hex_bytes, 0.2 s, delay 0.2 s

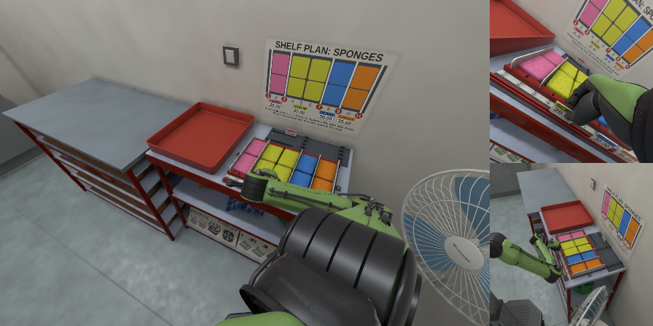R 71 591 442, 8 99 14, 42 -16 89, 0, tips 14 40 124, 24 54 125, 6 53 125, -10 43 56. Base. Head -49 46. Camera 641, 0 72 70, 100 0 0

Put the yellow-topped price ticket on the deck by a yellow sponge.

8017FB82981781B802FF0800800800800800800800800800800800800800800800800800
